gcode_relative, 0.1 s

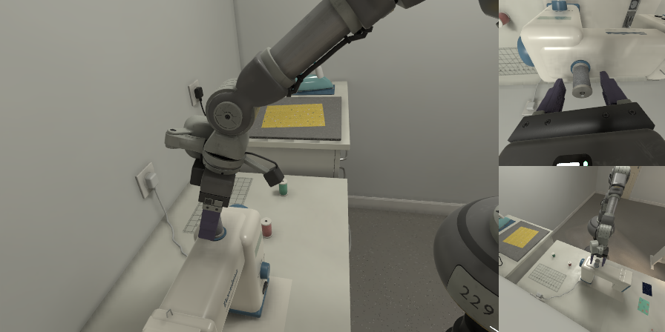R 530 -331 1054, 27 -18 -95, 55 83 0, 66. Camera 642 80 1417, -38 -76 -53, -86 50 -10

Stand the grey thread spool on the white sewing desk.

G91 G1 X0.1 Y-0.4 Z-0.5
